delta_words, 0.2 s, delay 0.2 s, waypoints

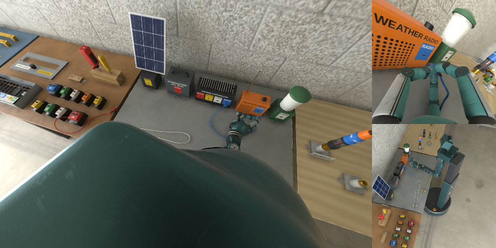R 380 666 351, 86 6 50, 50 -4 -86, 1, tips 0 -4 147, 10 6 150, -10 6 150. Base. Head 41 64. Camera 720, 0 90 44, 100 0 0

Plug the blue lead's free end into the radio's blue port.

R down 2 away 6 tipaway 0 open 10t500500500i470491478m529491479 B500500500 E498500
